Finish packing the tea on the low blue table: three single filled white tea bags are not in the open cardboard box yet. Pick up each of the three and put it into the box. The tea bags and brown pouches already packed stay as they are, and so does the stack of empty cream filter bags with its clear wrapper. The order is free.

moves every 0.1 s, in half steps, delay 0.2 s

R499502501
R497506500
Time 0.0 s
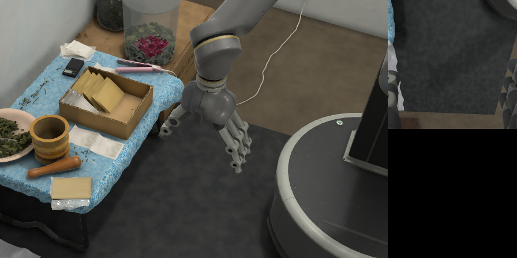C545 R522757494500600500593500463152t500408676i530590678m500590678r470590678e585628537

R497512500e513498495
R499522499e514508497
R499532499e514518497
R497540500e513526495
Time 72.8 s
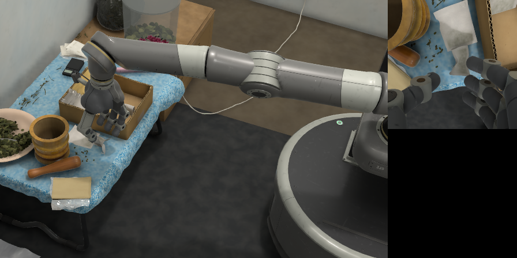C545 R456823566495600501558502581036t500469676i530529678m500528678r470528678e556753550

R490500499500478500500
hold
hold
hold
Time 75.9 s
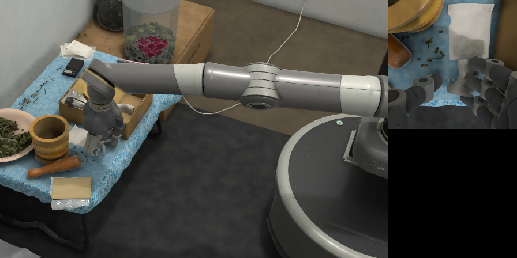C545 R455837566494599512537491592035t500474676i530532678m500532678r470524678e555758545

R496514502t500505500i500499500r500495500
R496512502t500505500i500499500r500495500
R496510502t500505500r500495500
Rt500505500r500495500
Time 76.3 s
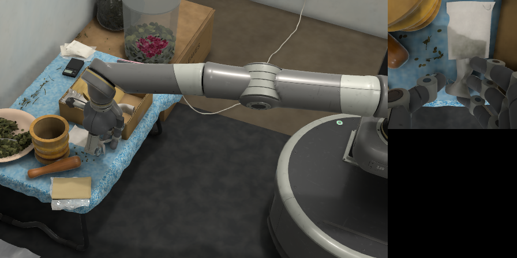C545 R456838566494599511537492592030t500479676i530534678m500532678r470518678e555759546

R493508502t500505500r500495500
R493504505499500499500t500505500r500495500
R493504505t500505500r500495500
Rt500505500r500495500
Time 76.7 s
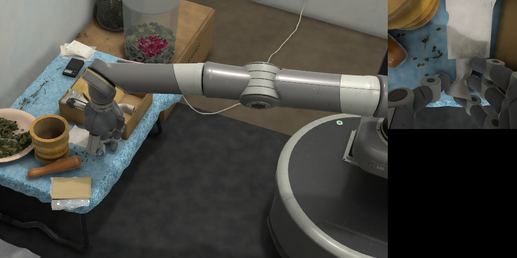C545 R456839567495599509537493592024t500484676i530533678m500532678r470513678e555759546

R492504503t500505500r500494500
Rt500505500r500494500
Rt500505500r500495500
R492502503t500506500
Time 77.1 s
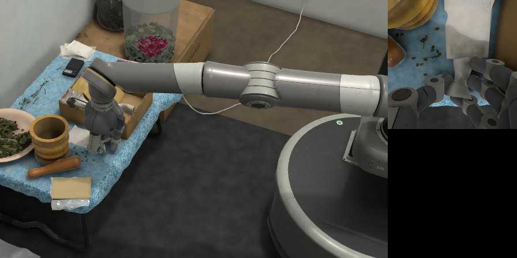C545 R457839567495599509537493593020t500489676i530533678m500532678r470507678e555759547

R492498503500500497500t500506497i500497499m500497499r500497498
R492496503t500517492i500490498m500491498r500491496
R492496506t500526484i500484496m500485496r500486493
R492490506t500501499i500496500m500500501r500501501
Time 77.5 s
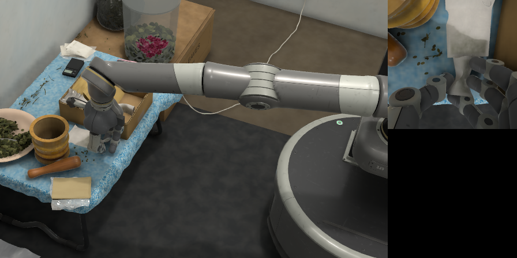C545 R457838566496600509537493593017t500491677i530532678m500531678r470502678e555760548

R492488506t500506497i500499500m500498500r500503502
Rt500517492i500494499m500492498r500501501
R490492505t500528484i500489497m500487496r500491495
Rt500531482i500487496m500485496r500489494
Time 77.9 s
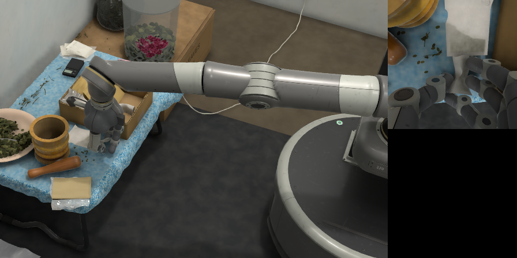C545 R457837566497600509537493593017t500490677i530528677m500530678r470499677e555760547

Rm500485496
R490494507
Rr500499500
R491498510
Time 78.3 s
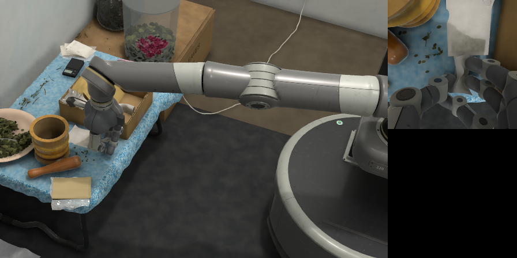C545 R457837566497600509537493593012t500494676i530526677m500529677r470489671e555759547

hold
R491500510
Rt500524485i500489497
hold
R489496512
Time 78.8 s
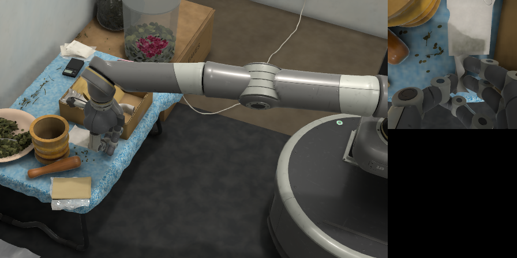C545 R457837566497600509538493592005t500498674i530524676m500526677r470488671e555760547

R489494512m500488497
R489490512
R489486512t500521487i500491497
R489482512m500489497
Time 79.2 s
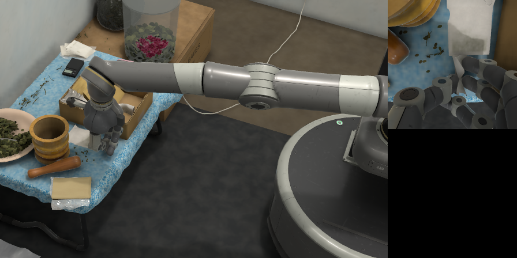C545 R457837566497600509537493593000t500501673i530521676m500524677r470488671e555760547

R489480512
R491480510t500522486m500489496
R489480509i500494498
hold
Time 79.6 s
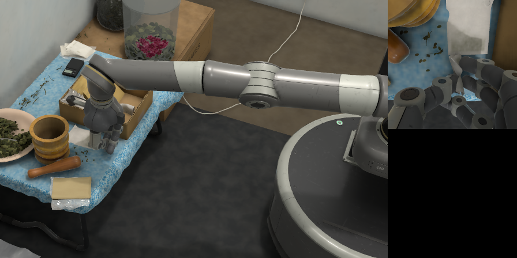C545 R457836566497600508537494593000t500500673i530517675m500523677r470488671e555759548

Rt500518488
R490506502m500485496
hold
R490504499
